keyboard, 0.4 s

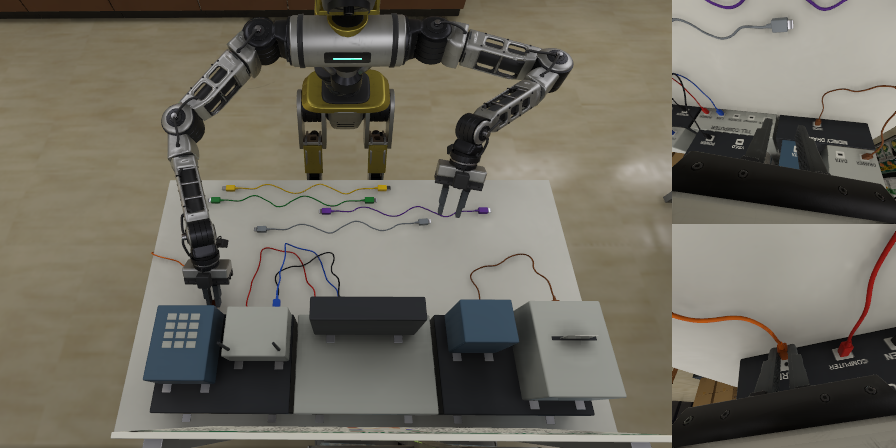R -334 1029 278, -1 82 -57, 100 0 -1, 12. L 277 884 470, -13 81 -57, 98 0 -22, 33. Base. Camera 1864, -1 90 44, 100 1 0

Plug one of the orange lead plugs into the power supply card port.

R> d1 x12
